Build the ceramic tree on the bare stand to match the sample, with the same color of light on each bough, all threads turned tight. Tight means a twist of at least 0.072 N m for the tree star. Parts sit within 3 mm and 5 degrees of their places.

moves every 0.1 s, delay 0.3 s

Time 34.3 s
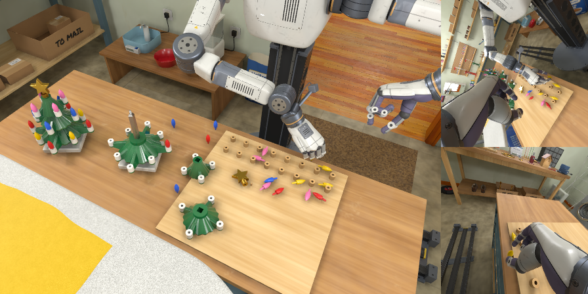C548 R578698422529594518553500415014t515526625i515567625m507543574r490540566l478539560e478640472 L596635388473594478567502425011t515471625i515435626m506457574r490460566l478461560e673604438

R499513501
R499512500
R500508500
R500504500
hold
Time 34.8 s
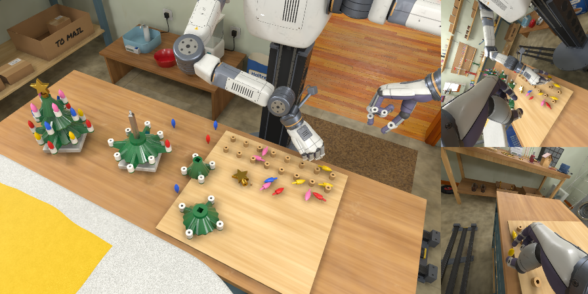C548 R577701423529594518553500415014t515526625i515567625m507543574r490540566l478539560e478642473 L596635388473594478567502425011t515471625i515435626m506457574r490460566l478461560e673604438

hold
Rt501508500i500497501
hold
Ri500496500
Rt500502499
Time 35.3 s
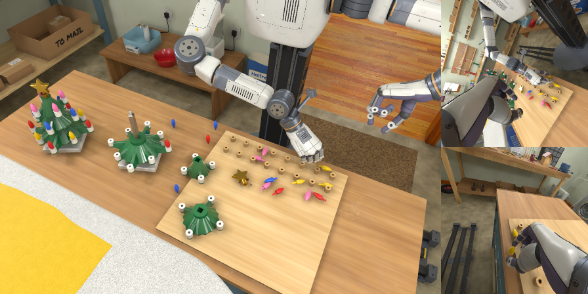C548 R577704423529594518553500415014t515527625i515567625m507543574r490540566l478539560e478643473 L596635388473594478567502425011t515471625i515435626m506457574r490460566l478461560e673604438

Rt500507498i501492498m500500499r500500499l500500499
Rt499500500i500496500m499500500r500500501l501500500
Rt500508498i501493498m500500499r500500499l501500499
Rt502517494i503485494m500500497r500500497l501501498
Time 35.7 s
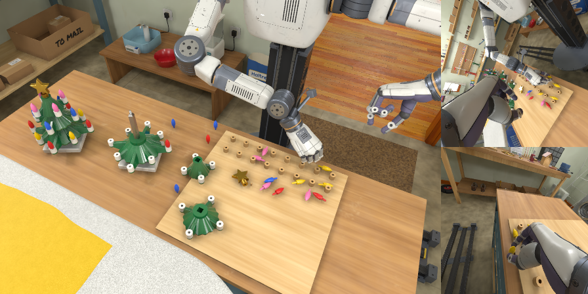C548 R577704423529594518553500415004t516534624i515563625m507543574r490540566l478539560e478643473 L596635388473594478567502425011t515471625i515435626m506457574r490460566l478461560e673604438

R500494500t503520492i503483493l501500497
R500483500t502516494i502487495m500500497r500500497
R498468500500502499500i502486495m500500497r500500497l500500498
R493455500500505500500t502516494i502484494m500500497l500500498
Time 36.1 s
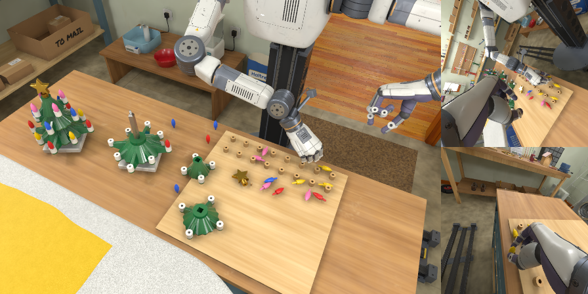C548 R577703423529594518553500415001t515536624i517560625m507543572r490540564l479539558e478643473 L596635388473594478567502425011t515471625i515435626m506457574r490460566l478461560e673604438

R485447499500508500500t502517494m500500497r500500497l500500498
R476446499500509500500m500500497r500500497l500501498
R467449499501510500500m500500497l500501498
R460454499501510500500
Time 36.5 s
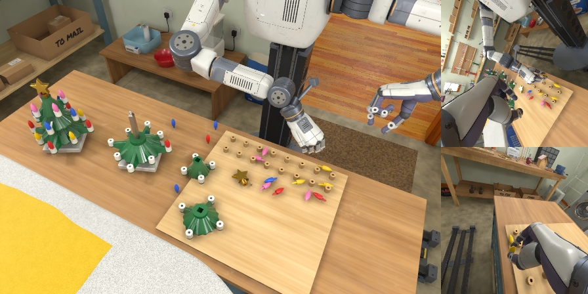C548 R576690422530594516549500413000t515537624i516560625m507543568r490540561l479539555e475638472 L596635388473594478567502425011t515471625i515435626m506457574r490460566l478461560e673604438

R455459498500509500500t502515495i502485495m500500497r500501498l500501498
R452463498500509500500e464481519
R448467498500509500500t502514495i502486495m500501498
R447471498501509500500t502513495i502487495r499501499l500501499
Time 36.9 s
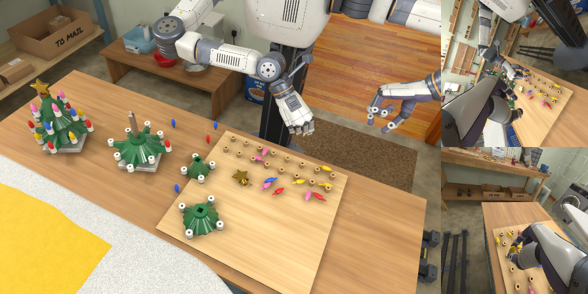C548 R563671422532594513537500407000t515537624i516560625m507544565r490540558l479540553e465628474 L596635388473594478567502425011t515471625i515435626m506457574r490460566l478461560e673604438

R445474498501509500500t502512496i502488496
R444476498500509500500i502489496m500501500r500502499
R442479497500509501500t502514495i502487496
R442482497500508501500
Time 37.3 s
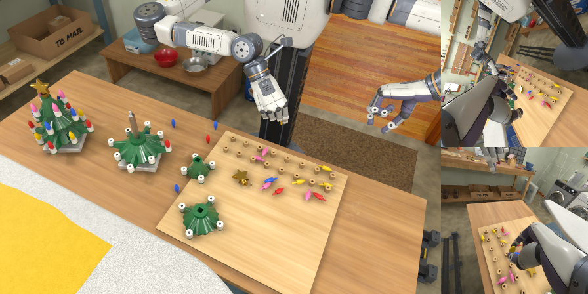C548 R543659421533594509525500403001t515536624i516560625m507544563r490541556l478542551e451621482 L596635388473594478567502425011t515471625i515435626m506457574r490460566l478461560e673604438

R441485497500508500500i502486495
R440487497500509500500
R439489498500509500500i502487496
R439491498501509500500
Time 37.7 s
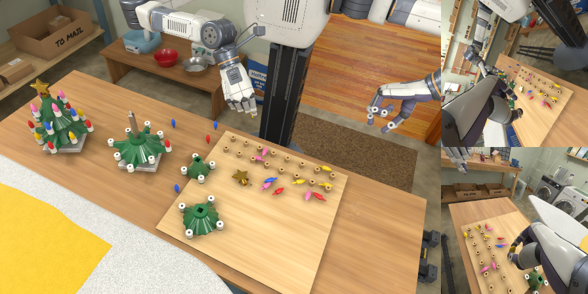C548 R521651420534594504514500401002t515537624i516561625m507545563r490543556l478542551e439615494 L596635388473594478567502425011t515471625i515435626m506457574r490460566l478461560e673604438

R439493497500509500500
R439496497500509501500t502512496i502488496
R439499497500509501500t502511496
R439501498500509500500i502489496
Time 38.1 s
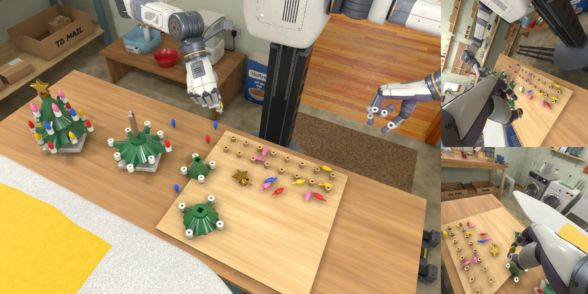C548 R498647419535594501502500400002t515537624i515561625m507545563r490543556l478542551e431613507 L596635388473594478567502425011t515471625i515435626m506457574r490460566l478461560e673604438

R439503497500509500500t502510497
R439507497500509500500t502511496
R440510497500509501500t502514495i502486495
R440513498500510501500t502516494i503485494
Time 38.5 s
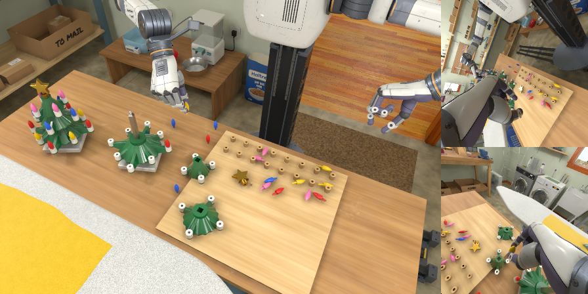C548 R475646418534594496490500400002t516536624i516561625m507545563r490543556l478542551e426613518 L596635388473594478567502425011t515471625i515435626m506457574r490460566l478461560e673604438

R441516498500510500500t502517494i503483494
R443521498500510500500t502518494e498503510
R445526497500509500500t502519493i502482493 Le500498501
R449532498500509501500
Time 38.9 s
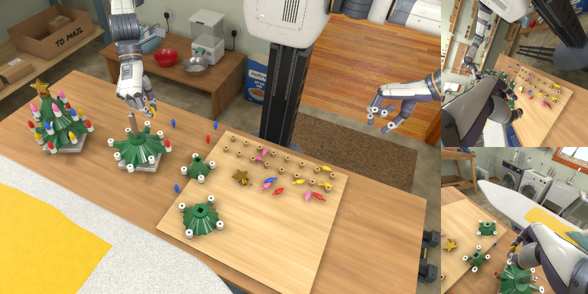C548 R451650417533594492478500402002t516536624i516560625m507545563r490543556l478542551e425614525 L596635388473594478567502425011t515471625i515435626m506457574r490460566l478461560e673604438

R454538498500510501500t502516494i502484494
R461546499500511501500t502514495i503485495 L500501500
R471547499500510500500i502486495
R482546500500508500500t501513496i502487496
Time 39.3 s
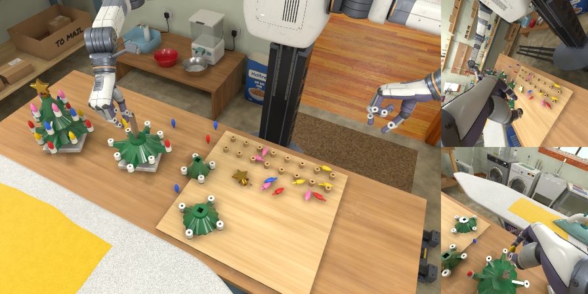C548 R431661416532594488466500406001t516537624i516561625m507545563r490543556l478542551e424616527 L596635388473594478567502425011t515471625i515435626m506457574r490460566l478461560e673604438

R491538500499506500500t501512496
R497529500499504501500i502488496
R499517500t502511496i502489496
R501508500t501509497i501490497
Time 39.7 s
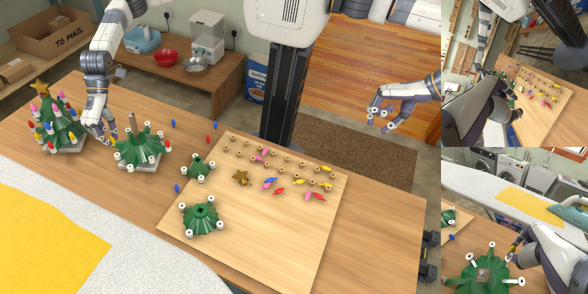C548 R420678415530594485455500411002t516537624i515561625m507545563r490543556l478542551e425622526 L596635388473594478567502425011t515471625i515435626m506457574r490460566l478461560e673604438

R500501499500500500500i501491497
Rt501511496i502489496
hold
Rt501512496i502488496
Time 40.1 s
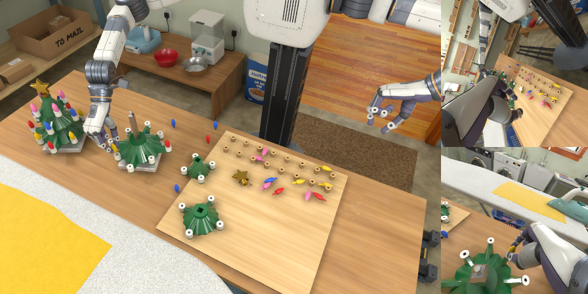C548 R420685415529594483453499412002t516536624i515561625m507545563r490543556l478542551e426625526 L596635388473594478567502425011t515471625i515435626m506457574r490460566l478461560e673604438

Rt501515495i502485495
R501501501t502519493i503482493
R501504502499500501500
R501508503498500502500t502517494i503482494
R500511502t502516494i503483494
